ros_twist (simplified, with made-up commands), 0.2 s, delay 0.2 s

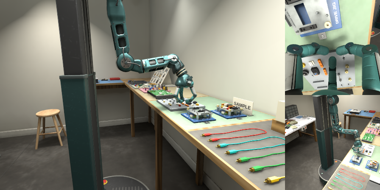R 435 16 44, 1 0 -100, -85 53 -1, 19, tips 0 -18 136, 15 9 136, -15 9 136. Base. Camera 154 -867 277, 5 98 -20, 100 -6 -2

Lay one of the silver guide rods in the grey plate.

twist: {linear: {x: -0.032, y: 0.225, z: -0.002}, angular: {x: -0.01, y: 0.01, z: -0.40}}
gripper: {position: 0.019}
thumb: {thumb_x: 0.000, thumb_y: 0.000, thumb_z: 0.000}
index: {index_x: 0.000, index_y: 0.000, index_z: 0.000}
middle: {middle_x: 0.000, middle_y: 0.000, middle_z: 0.000}
cmd_vel: {linear: {x: 0.000, y: 0.000}, angular: {z: 0.00}}
